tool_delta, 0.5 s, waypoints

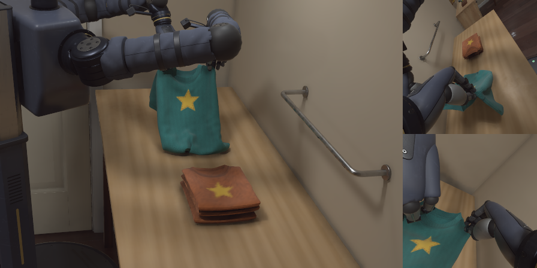R 74 620 1708, -1 100 5, 8 -5 100, 0, tips 15 40 124, 22 51 126, 4 50 126, -12 47 121, -28 49 109. L -77 620 1672, -1 100 6, -52 -6 85, 0, tips 15 -37 125, 22 -50 126, 5 -51 126, -13 -47 121, -28 -49 110. Camera 864, 3 46 89, 100 -7 0

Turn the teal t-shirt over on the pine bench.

R511533429495502500500t507542474i497476488m502485491r500500500l500500500 L489533430495498500500t507452470i496526486m500513492r500500500l500499500
